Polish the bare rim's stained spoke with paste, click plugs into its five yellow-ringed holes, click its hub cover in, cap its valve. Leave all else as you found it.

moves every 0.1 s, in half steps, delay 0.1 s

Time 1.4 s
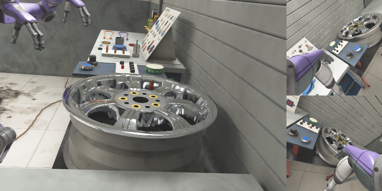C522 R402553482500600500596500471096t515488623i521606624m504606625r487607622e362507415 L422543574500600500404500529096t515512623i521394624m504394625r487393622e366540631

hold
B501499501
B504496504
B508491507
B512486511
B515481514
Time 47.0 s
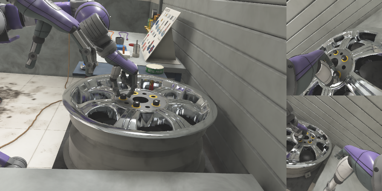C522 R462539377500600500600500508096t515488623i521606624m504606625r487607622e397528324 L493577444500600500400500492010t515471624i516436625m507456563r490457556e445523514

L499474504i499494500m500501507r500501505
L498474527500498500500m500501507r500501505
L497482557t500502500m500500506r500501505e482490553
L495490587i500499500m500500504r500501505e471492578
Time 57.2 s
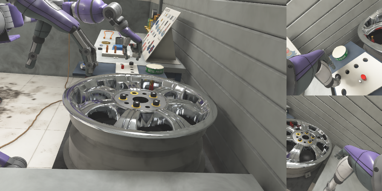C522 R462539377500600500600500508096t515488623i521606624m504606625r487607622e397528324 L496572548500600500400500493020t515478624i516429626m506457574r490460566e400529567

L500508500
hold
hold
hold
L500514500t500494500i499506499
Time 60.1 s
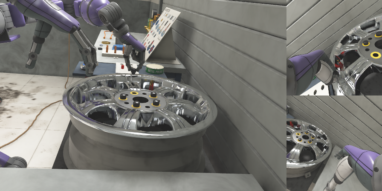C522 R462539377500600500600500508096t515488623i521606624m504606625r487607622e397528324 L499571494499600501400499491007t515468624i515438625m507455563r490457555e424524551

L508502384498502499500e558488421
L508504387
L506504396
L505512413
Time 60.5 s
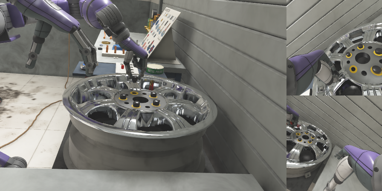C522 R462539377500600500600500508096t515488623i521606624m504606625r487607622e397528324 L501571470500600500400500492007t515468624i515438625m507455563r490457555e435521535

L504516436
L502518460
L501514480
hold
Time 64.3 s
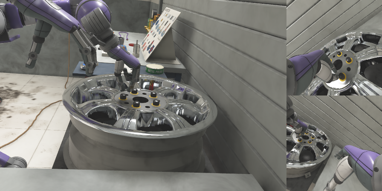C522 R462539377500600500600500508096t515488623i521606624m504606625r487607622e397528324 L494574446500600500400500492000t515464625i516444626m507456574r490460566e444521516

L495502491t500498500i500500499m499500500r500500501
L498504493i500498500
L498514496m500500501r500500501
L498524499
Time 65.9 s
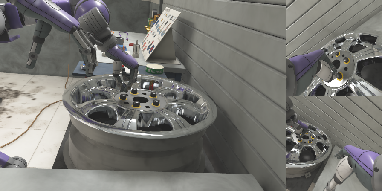C522 R462539377500600500600500508096t515488623i521606624m504606625r487607622e397528324 L493573444500600500400500492000t515460623i517446625m506456573r490460564e444520514

Lt500502501
L515500482
L536500457i500499500
L546500442
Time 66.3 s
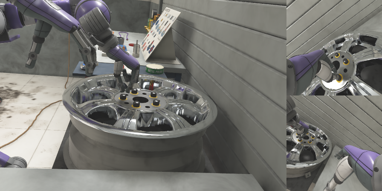C522 R462539377500600500600500508096t515488623i521606624m504606625r487607622e397528324 L495573442500600500400500492000t515462624i516445626m506456574r490460566e444521513

L546500445
L533502460
L521506475
L509516489
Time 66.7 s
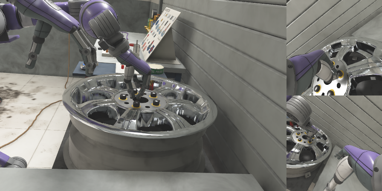C522 R462539377500600500600500508096t515488623i521606624m504606625r487607622e397528324 L503574432500600500400500492000t515462624i516445626m506456574r490460566e447523500

L504526495
L500530500e502512501
L499536502e502512501
L499538502e502514501
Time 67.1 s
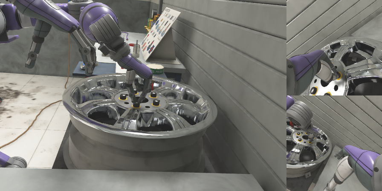C522 R462539377500600500600500508096t515488623i521606624m504606625r487607622e397528324 L504576431501600500400501492000t515462624i516444625m506456574r490460566e447524498

Le502514501
L500514500
L502486501t501499500
L522478511
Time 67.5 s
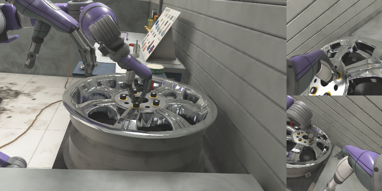C522 R462539377500600500600500508096t515488623i521606624m504606625r487607622e397528324 L504576431501600500400501492000t515462624i516444625m506456574r490460566e447524498

L550482521
L565494528
L566500527e500504487
L549502520
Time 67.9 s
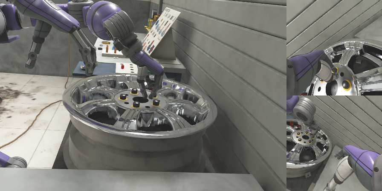C522 R462539377500600500600500508096t515488623i521606624m504606625r487607622e397528324 L514573435500600500400500492000t515462624i516444626m506456574r490460566e447524497

L530504514
L513516506
L504526501
L501532498
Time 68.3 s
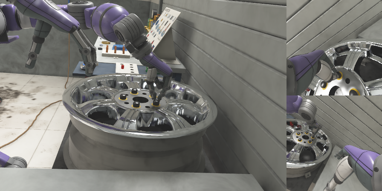C522 R462539377500600500600500508096t515488623i521606624m504606625r487607622e397528324 L520575437500600500400500492000t515462624i516444626m506456574r490460566e447526495

L500534500
L500538500
hold
L500514500
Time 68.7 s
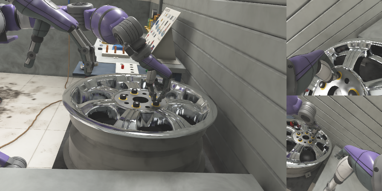C522 R461539377500600500600500508096t515488623i521606624m504606625r487607622e397528324 L520576437502600500400502492000t514462624i516445625m506456574r490460566e447527495

L499486502
L498478524500500503500
L495482553e494486557
L492492575e494490573
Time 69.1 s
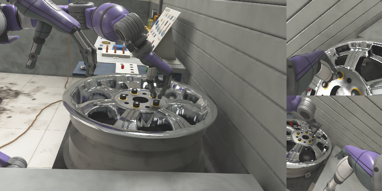C522 R462539377500600500600500508096t515488623i521606624m504606625r487607622e397528324 L519574440500600500400500492000t515461624i516444626m506456574r490460566e447526497

L494498573e491494570
L498504553e490500552
L498504530e493500530
L497516513e498504512
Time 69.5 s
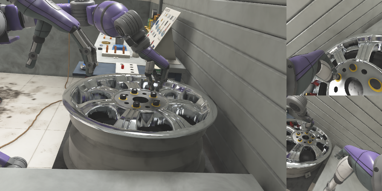C522 R462539377500600500600500508096t515488623i521606624m504606625r487607622e397529324 L518573453500600500400500492000t515461624i516444626m506456574r490460566e446525510

L501526506
L502532501
L500534500
L497538500
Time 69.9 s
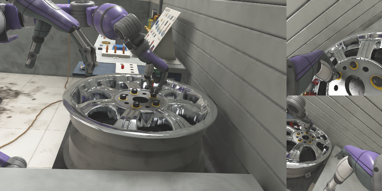C522 R462539377500600500600500508096t515488623i521606624m504606625r487607622e397528324 L518576454501600500400501492000t515462624i516445625m506456574r490460566e446526512

hold
L500514500
L500486500
L478478505t500501501
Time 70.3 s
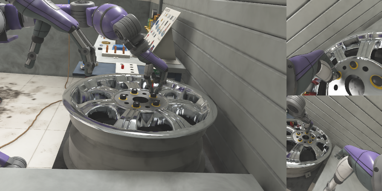C522 R462539377500600500600500508096t515488623i521606624m504606625r487607622e397528324 L518576454501600500400500492000t515462624i516444626m506456574r490460566e446526512

Re500500500 L446480512e487478544
L428492518e481484557
L431498518e483486548
L449502512t500499499
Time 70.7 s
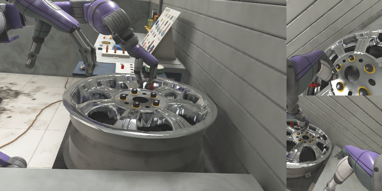C522 R462539377500600500600500508096t515488623i521606624m504606625r487607622e397528324 L507573457500600500400500492000t515462625i516444626m506456574r490460566e443523519

L468508507
L485516503
L496526502
L500530500
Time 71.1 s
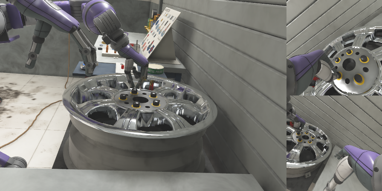C522 R462539377500600500600500508096t515488623i521606624m504606625r487607622e397528324 L501575458500600500400500492000t515461624i516444626m506456574r490460566e441523524

L500534500
L499536502
Lt501501500
Lt501496499i501505498m500500499r500500499
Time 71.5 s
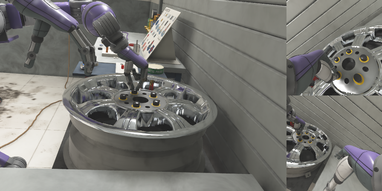C522 R462539377500600500600500508096t515488623i521606624m504606625r487607622e397528324 L502576458502600499400502492000t515462624i516445625m506456574r490460566e442524524

Lt502490497i502510496m500500497r500500497
Lt502485495i503515494m500500498
L497512500t501493497i501508497m500500498
L497480500t500513502i499488502m500500501r500500501
Re500500500 L492460509500504503500t500532502i498469501m500500502r500500503e491474511
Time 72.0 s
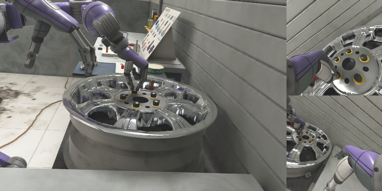C522 R462539377500600500600500508096t515488623i521606624m504606625r487607622e397528324 L502576458501600500400501492000t515461623i517444625m506456572r490460563e442524524

L481454523500506500500t500536501i499464500e483470527
L465464541500508500500t500524499
L455472554500508500500
L450482563500508500500i500498500
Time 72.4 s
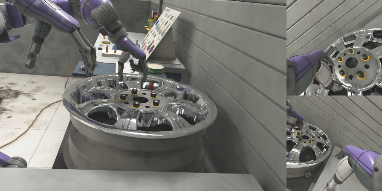C522 R462539377500600500600500508096t515488623i521606624m504606625r487607622e397528324 L497569463500600500400500495046t515494625i515410626m506456574r490460566e438520530

L445492566500508500500
L444498568500508500500e445500572
L444500568500508503500
L444500568500508503500
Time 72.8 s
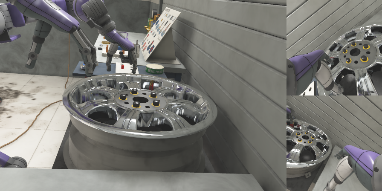C522 R462539377500600500600500508096t515488623i521606624m504606625r487607622e397528324 L487566476501600500400501501051t515498624i515408626m506456574r490460566e428520545

L444500568500508500500
L445500566500508500500
L445502566500508503500
L445500566500508503500
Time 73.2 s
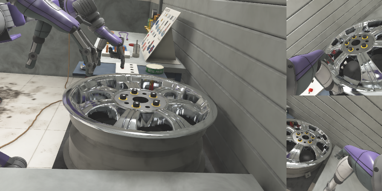C522 R462539377500600500600500508096t515488623i521606624m504606625r487607622e397528324 L475566490501600500400501507051t515498624i515408626m506456574r490460566e414522558

L446500564500508500500
L445500566500508500500
L444502568502508501500
L445506566502508501500
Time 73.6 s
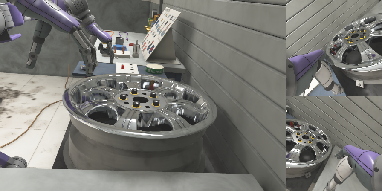C522 R462539377500600500600500508096t515488623i521606624m504606625r487607622e397528324 L464566503501600500401501512051t515498624i515408626m506456574r490460566e396527569

L446514564500508503500
L453522560499508502500
L462530549500508500500
L472530534500508500500
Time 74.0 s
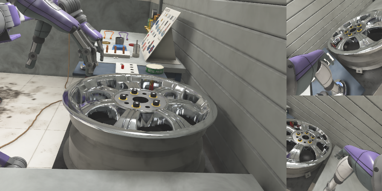C522 R462539377500600500600500508096t515488623i521606624m504606625r487607622e397528324 L453569516500600500402500518051t515498624i515408626m506456574r490460566e375532573

L481524523500508500500
L490514512
hold
hold
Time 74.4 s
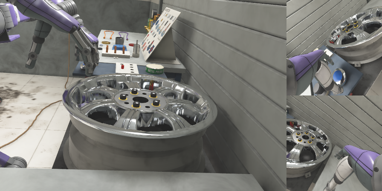C522 R462539377500600500600500508096t515488623i521606624m504606625r487607622e397528324 L448574522501600500403501523051t515498624i515408626m506456574r490460566e365535573

L502516501502500501500t500499500
L502530501t500493500i500506500
L502528501502500501500t500488500i500511500
L501516498t500489500i500511500
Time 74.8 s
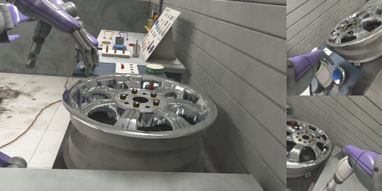C522 R462539377500600500600500508096t515488623i521606624m504606625r487607622e397528324 L448577522500600500403500523048t515496624i515410626m506456574r490460566e365535573

Lt500498500i500502500
L500502500t501492500i501507500m500500498r500500498
Lt501485499i501513499m500500497r500500497
Lt501483498i501516498m500500497r500500497
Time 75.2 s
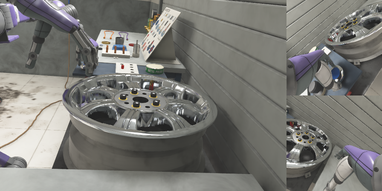C522 R462539377500600500600500508096t515488623i521606624m504606625r487607622e397528324 L448579522500600501403500523035t515487625i515419626m506456573r490460565e365535574

Lt501482497i501518497m500500497r500500497
Lt501482497m500500497r500500497
Lm500500497r500500497
Lm500500497r500500497
hold
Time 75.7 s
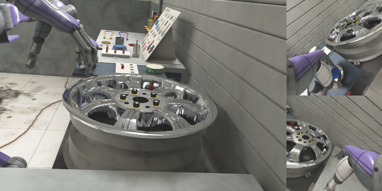C522 R462539377500600500600500508096t515488623i521606624m504606625r487607622e397528324 L448579522500600501403500523034t515487624i515420625m506456568r490460561e365536573

Lm500500497r500499497
L500498500
L500484500m500500497
L503470497m500499498r500499499
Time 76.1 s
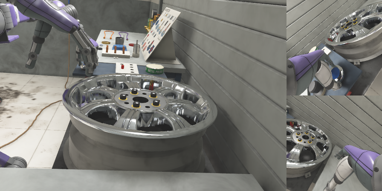C522 R462539377500600500600500508096t515488623i521606624m504606625r487607622e397528324 L448579522500600501403500523034t515486624i515420625m506456565r490459557e365536573

L514462480
L531460460
Re499500502 L547470438e597472493
L561480421e619466482
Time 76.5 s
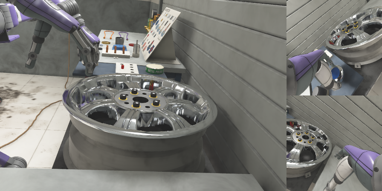C522 R462539377500600500600500508096t515488623i521606624m504606625r487607622e397528324 L451572518500600501403500523034t515486624i515420625m506455563r490458556e372534574

L566490415e622464472
L566498412e621472461
L566500412e613472451
L566502412
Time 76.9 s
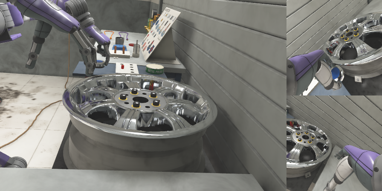C522 R462539377500600500600500508096t515488623i521606624m504606625r487607622e397528324 L464569501499600501403499523034t515486624i515420625m506455563r490458556e397527568

L567500413
L567500413
L565502413
L567502410e579490420
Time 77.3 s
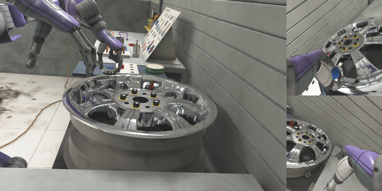C522 R462539377500600500600500508096t515488623i521606624m504606625r487607622e397529324 L478569483499600501403499523034t515486624i515420625m506455563r490458556e418523555

L567502410e572488414
L567502413
L567502413
L566502415
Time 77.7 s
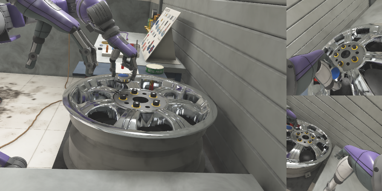C522 R462539377500600500600500508096t515488623i521606624m504606625r487607622e397528324 L492570465499600501403499523034t515486624i515420625m506455563r490458556e434521538

L557510425
L548518439e530506426
L537522455
L524522471
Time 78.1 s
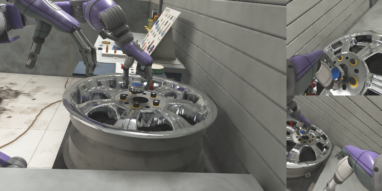C522 R462539377500600500600500508096t515488623i521606624m504606625r487607622e397528324 L504572449499600501403499523034t515486624i515420625m506455563r490458556e443523520

L510516488
hold
hold
hold
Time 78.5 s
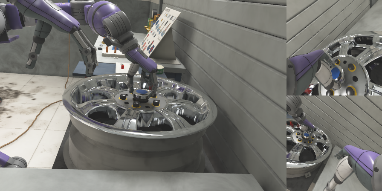C522 R462539377500600500600500508096t515488623i521606624m504606625r487607622e397528324 L507575445499600501403499523034t515486624i515420625m506455563r490458556e444524515

L502500501
L502502501
L499508502
L497516500498500499500
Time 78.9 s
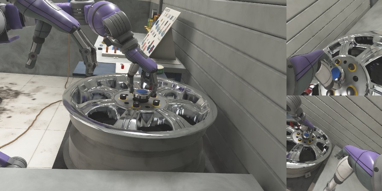C522 R462539377500600500600500508096t515488623i521606624m504606625r487607622e397528324 L507575445500600501403500523034t515486624i515420625m506455563r490458556e444524515

L499520502
L500514500
L500506500
hold
